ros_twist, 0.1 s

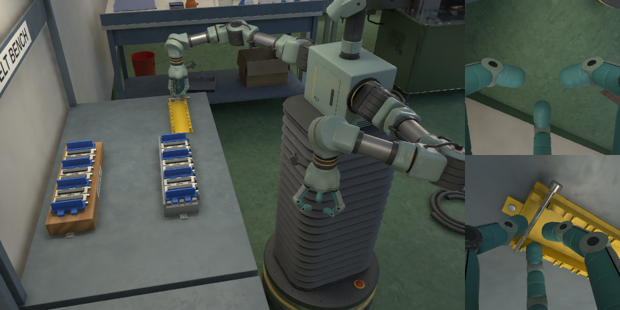R 480 -627 62, 0 0 -100, 17 99 0, 22, tips 0 -25 147, 7 4 147, -24 2 151. L 360 418 193, 0 1 -100, -58 -81 -1, 36, tips 0 26 132, 23 -13 132, -22 -13 132. Base. Camera 847 1094 942, -28 -77 -58, -94 35 -1

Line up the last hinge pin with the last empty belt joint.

right_twist: {linear: {x: 0.000, y: 0.002, z: -0.033}, angular: {x: 0.00, y: 0.00, z: 0.00}}
right_gripper: {position: 0.021}
right_thumb: {thumb_x: 0.000, thumb_y: 0.000, thumb_z: 0.000}
right_index: {index_x: 0.000, index_y: 0.000, index_z: 0.000}
right_middle: {middle_x: 0.000, middle_y: 0.000, middle_z: 0.000}
left_twist: {linear: {x: 0.000, y: 0.000, z: 0.000}, angular: {x: 0.00, y: 0.00, z: 0.00}}
left_gripper: {position: 0.036}
left_thumb: {thumb_x: 0.000, thumb_y: 0.000, thumb_z: 0.000}
left_index: {index_x: 0.000, index_y: 0.000, index_z: 0.000}
left_middle: {middle_x: 0.000, middle_y: 0.000, middle_z: 0.000}
cmd_vel: {linear: {x: 0.000, y: 0.000}, angular: {z: 0.00}}
